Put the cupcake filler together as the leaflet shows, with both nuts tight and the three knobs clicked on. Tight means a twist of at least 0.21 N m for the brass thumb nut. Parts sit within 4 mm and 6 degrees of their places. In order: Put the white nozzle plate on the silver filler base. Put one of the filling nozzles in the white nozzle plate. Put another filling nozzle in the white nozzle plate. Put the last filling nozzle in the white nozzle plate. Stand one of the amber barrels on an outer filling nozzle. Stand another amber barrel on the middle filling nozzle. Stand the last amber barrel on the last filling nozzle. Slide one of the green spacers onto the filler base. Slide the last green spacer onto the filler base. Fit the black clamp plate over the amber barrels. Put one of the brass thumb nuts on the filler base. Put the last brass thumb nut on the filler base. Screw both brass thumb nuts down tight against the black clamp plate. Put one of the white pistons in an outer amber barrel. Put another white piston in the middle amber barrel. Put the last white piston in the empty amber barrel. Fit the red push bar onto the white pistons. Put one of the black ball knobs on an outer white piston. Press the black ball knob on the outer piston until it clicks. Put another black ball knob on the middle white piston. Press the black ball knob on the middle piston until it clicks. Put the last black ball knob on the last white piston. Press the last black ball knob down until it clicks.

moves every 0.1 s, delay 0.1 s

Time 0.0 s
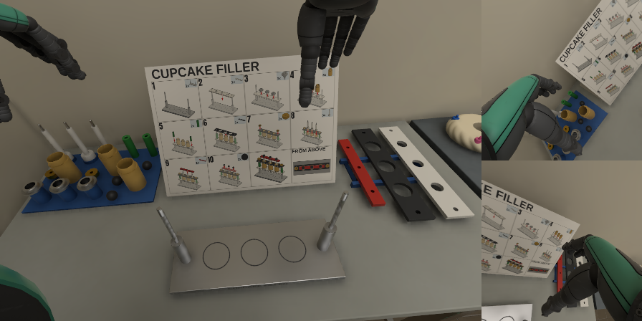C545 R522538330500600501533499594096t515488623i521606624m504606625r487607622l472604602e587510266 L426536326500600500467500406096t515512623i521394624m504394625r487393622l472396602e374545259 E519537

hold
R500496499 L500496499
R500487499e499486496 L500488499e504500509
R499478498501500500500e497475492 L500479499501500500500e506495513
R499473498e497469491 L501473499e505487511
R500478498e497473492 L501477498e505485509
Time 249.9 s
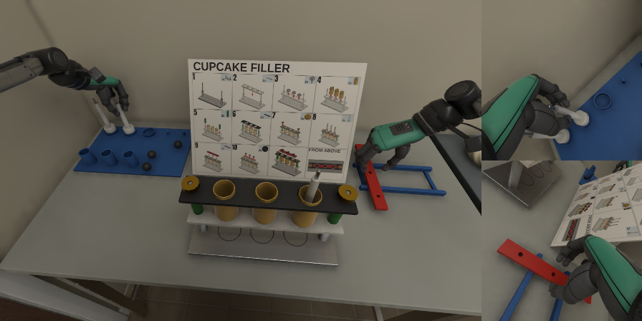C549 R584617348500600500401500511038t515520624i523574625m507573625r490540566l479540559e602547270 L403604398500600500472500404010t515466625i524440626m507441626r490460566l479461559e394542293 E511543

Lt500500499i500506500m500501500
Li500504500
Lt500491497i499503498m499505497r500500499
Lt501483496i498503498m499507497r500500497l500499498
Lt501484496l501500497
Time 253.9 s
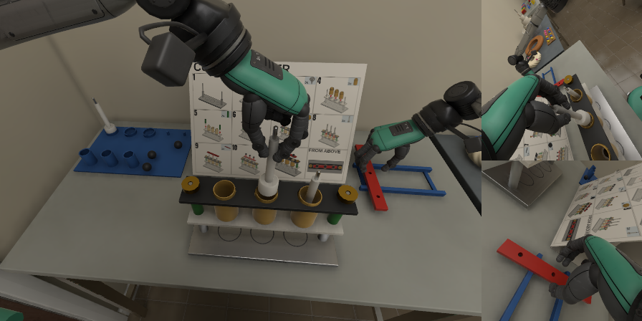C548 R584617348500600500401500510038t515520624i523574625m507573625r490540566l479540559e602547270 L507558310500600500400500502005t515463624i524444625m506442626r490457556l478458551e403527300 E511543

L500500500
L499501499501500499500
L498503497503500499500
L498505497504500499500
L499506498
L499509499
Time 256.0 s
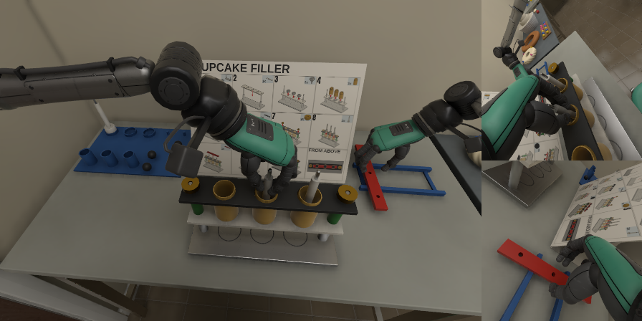C548 R584617348500600500401500511038t515520624i523574625m507573625r490540566l479540559e602547270 L507579309502600504400502502004t515463624i523445625m507442626r490457556l478458551e400535298 E511543

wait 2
Lt500491498i499503499m499506498
Lt500501500i500501500m500501500
Li500499500m500499500
Lt500501500i500498500m500498500
Lt500501500i500497500m500497500
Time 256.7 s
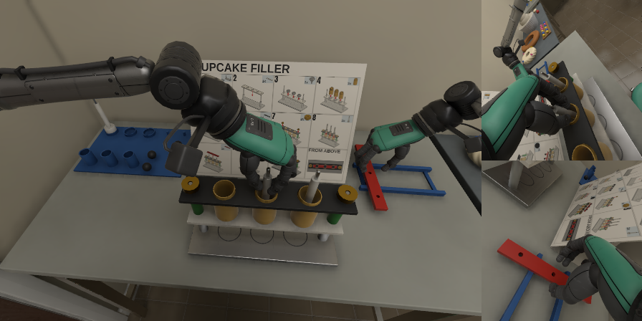C548 R584617348500600500401500511038t515520624i523574625m507573625r490540566l479540559e602547270 L507579310502600504400501502008t515465625i524444626m507441626r490457556l478458551e399535298 E511543

Lt500502500i500497500m500497500
Lt500509499i500490499m500492499r500500503l501502502
Lm500494499r500501504l501502503
Lt500506500i500494500r501503504l500502505
Lr500501505
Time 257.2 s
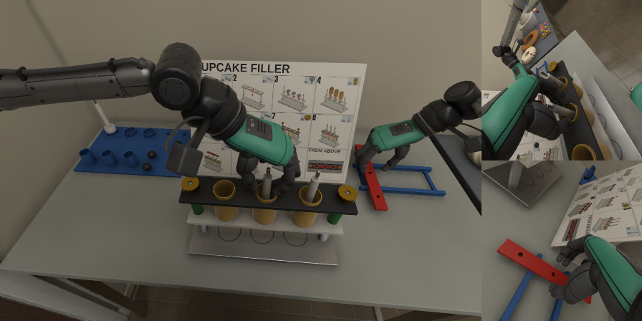C548 R584617348500600500401500510038t515520624i523574625m507573625r490540566l479540559e602547270 L507580310501600504400501502024t515473624i524434625m507433625r490458559l479460554e399535298 E511543

L500496500r500501505
L500489500r500500504l501500502
L500476500
L500462501r500500502l501500502
L497454503r500500501l500500502
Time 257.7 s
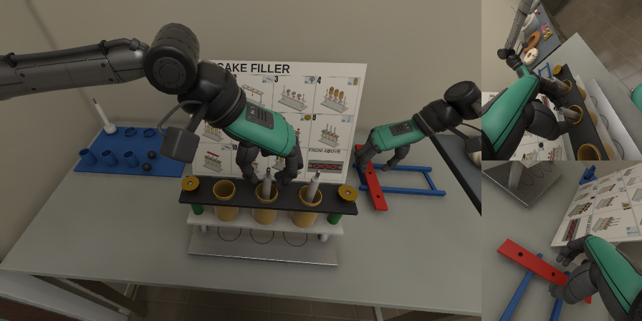C549 R584617348500600500401500511038t515520624i523574625m507573625r490540566l479540559e602547270 L507572310502600504400501502026t515474625i524433625m507433625r490460565l479461558e400533298 E511543

L490452508e498482497
L483462513500497500500e492484492
L478479516500491500500
L473496521499486500500
L466505526499483500500
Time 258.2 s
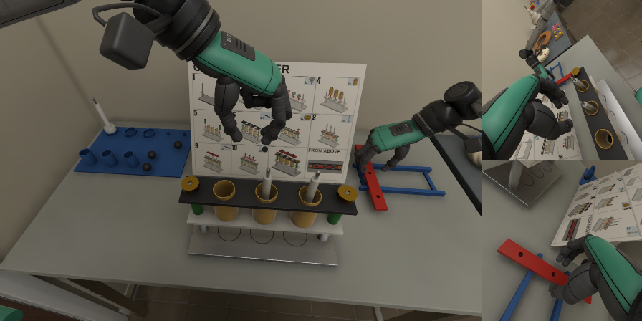C548 R584617348500600500401500510038t515520624i523574625m507573625r490540566l479540559e602547270 L499554315502600504400502494026t515474625i524433625m507433625r490460566l478461559e396526295 E511543

L460510530499482500500
L457511532500483500500
L455511534500483501500
L455511534500482501500
L455512534500482500500
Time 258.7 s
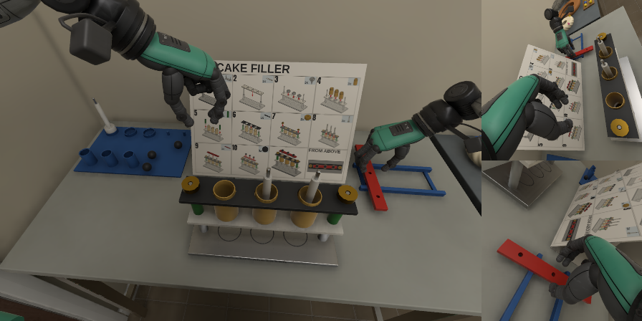C548 R584617348500600500401500511038t515520624i523574625m507573625r490540566l479540559e602547270 L477560332501600503407502463026t515474625i524433625m507433625r490460566l478461559e385530283 E511543

L456512534500482500500
L455511534500482500500
L455511534500482500500
L455511534500482500500
L455512534500482501500
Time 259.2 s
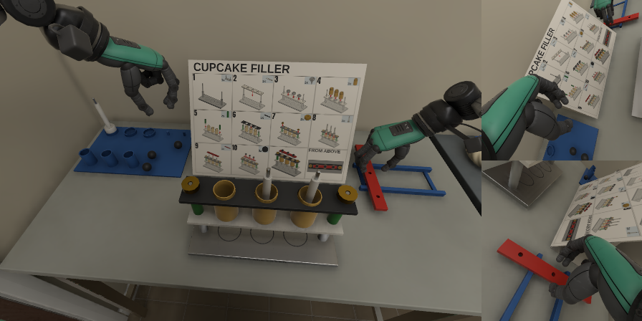C548 R584617348500600500401500511038t515520624i523574625m507573625r490540566l479540559e602547270 L453566350501600502425502434026t515474625i524433625m507433625r490460566l478461559e379532274 E511543

L456511534500482501500
L456511534500482500500
L455511534500482500500e500497502
L455512534500482500500e502497504
L455510534500482501500e504501507
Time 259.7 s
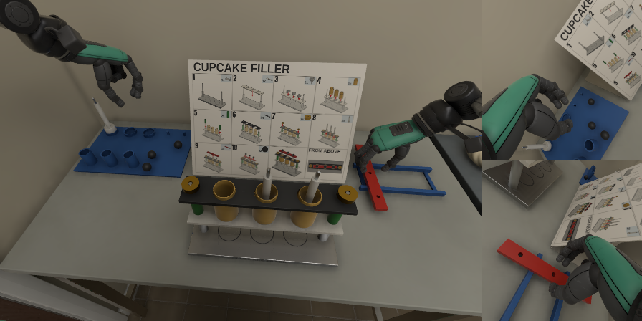C548 R584617348500600500401500510038t515520624i523574625m507573626r490540566l479540559e602547270 L429572368500600501450501413026t515474625i524433625m507433625r490460566l478461559e378533272 E511543

L456511534500482501500e506503511
L456511534500482501500
L455512534500482500500
R500500500 L455511534501482500500
L456510535501483501500
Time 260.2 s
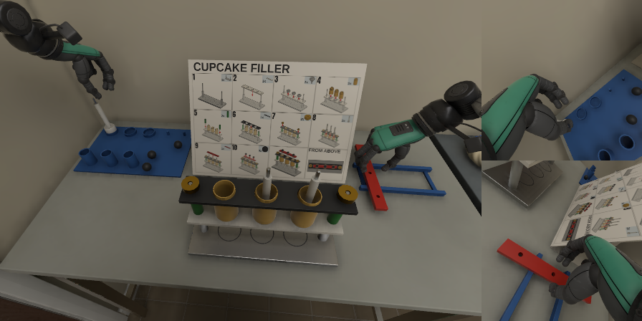C548 R584617348500600500401500511038t515520624i523574625m507573625r490540566l479540559e602547270 L405578385501600500481500402026t515474625i524433625m507433625r490460566l478461559e382533279 E511543

L461511531500484501500
L469511525500485501500
L478518518501489501500
L487531512
L493535506e508509508
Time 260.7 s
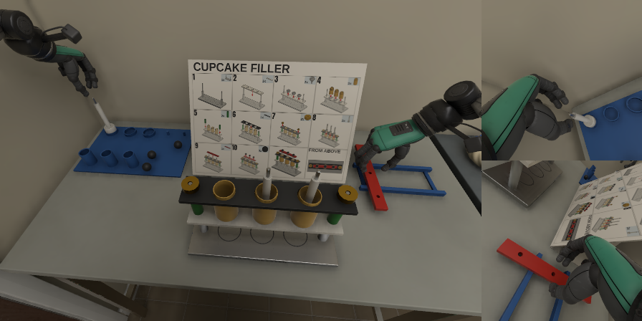C549 R584617348500600500401500511038t515520624i523574625m507573626r490540566l479540559e602547270 L388587398500600499506499400026t515474625i524433625m507433625r490460566l478461559e390536290 E511543

L498528503
L500515501
L501506499
L500501499500499500500
hold
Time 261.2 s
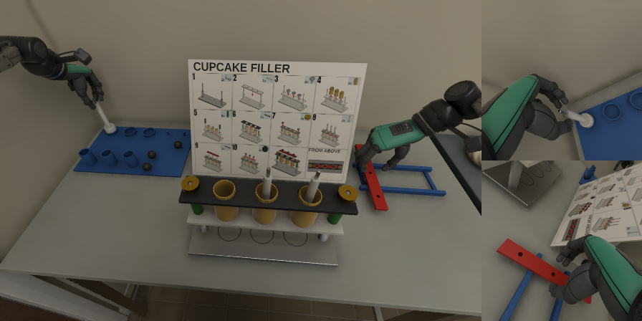C549 R584617348500600500401500511038t515520624i523574625m507573626r490540566l479540559e602547270 L386597399500600500506500400026t515474625i524433625m507433625r490460566l478461559e393539292 E511543

hold
L501506499t500499500m500501500
L501513498
L501516498
L501514499
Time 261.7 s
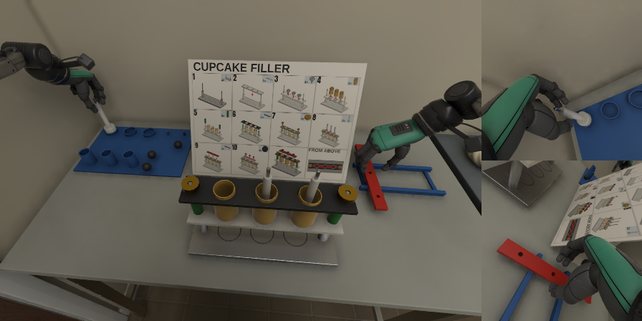C549 R584617348500600500401500511038t515520624i523574625m507573625r490540566l479540559e602547270 L387601399500600500507500400025t515473625i524433625m507433625r490460566l478461559e393540292 E511543

L500508500
hold
L500500500
hold
Lt500497500i500502500m500502500
Lt500494500i500505500m500505500
hold
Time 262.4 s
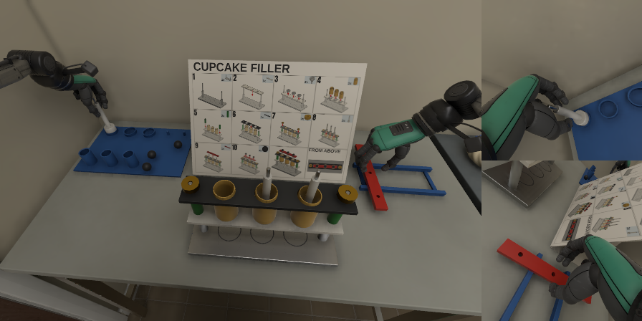C549 R584617348500600500401500511038t515520624i523574625m507573626r490540566l479540559e602547270 L387604399500600500507500400024t515472625i524434625m507434625r490460566l478461559e393542292 E511543

Lt500495500i500505500m500505500
Lt500495500i500505500m500505500
Lt500495500i500505500m500505500
Lt500495500i500505500m500502500
Lt500500499i500505500m499500500
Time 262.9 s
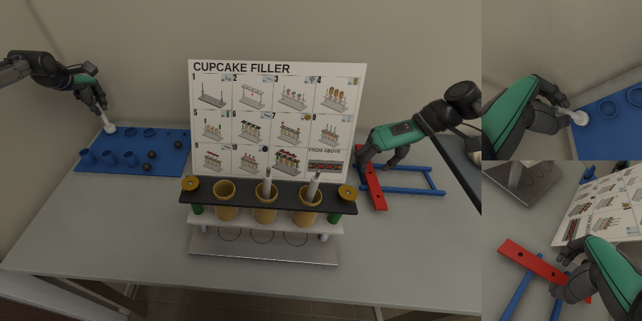C549 R584617348500600500401500511038t515520624i523574625m507573626r490540566l479540559e602547270 L387604399500600500507500400009t515465625i524442625m507441626r490460566l478461559e393542292 E511543

Li500506500
Lt500493498i499502499m500504499
Lt501485496i499503498m500506497r500500498l501500498
Lt502483495i499503497m500507497r500500497
L500498500t502486496i499505498r500500497l501500497
